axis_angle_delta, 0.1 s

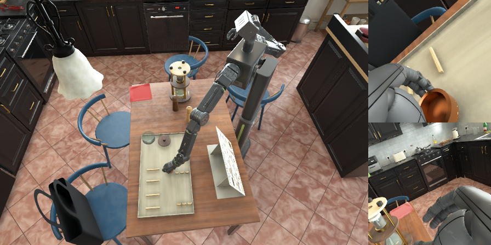R 300 -341 449, 8 86 -50, 100 -9 0, 27, tips 13 20 105, 18 59 106, 3 59 106, -11 60 102, -23 61 92. L 173 744 45, 0 0 -100, -71 -71 0, 51, tips 12 -5 105, 20 -68 106, 5 -69 105, -8 -34 56, -18 -33 50. Base. Camera -268 1220 1516, 32 -49 -81, -84 -55 0

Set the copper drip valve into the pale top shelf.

right position: 0.0 0.0 0.0; rotation: 0.85 0.53 -0.02 0.1; thumb: 0.0 0.0 0.0; ring: 0.0 -0.1 0.0; little: 0.0 0.0 0.0
left position: 0.0 0.0 0.0; gripper: 3.3; thumb: 0.1 -2.3 -0.3; index: -0.1 0.7 -0.1; middle: 0.0 1.0 -0.3; ring: 0.0 0.0 -0.3; little: 0.0 0.0 -0.1
base: 0.0 0.0 0.0
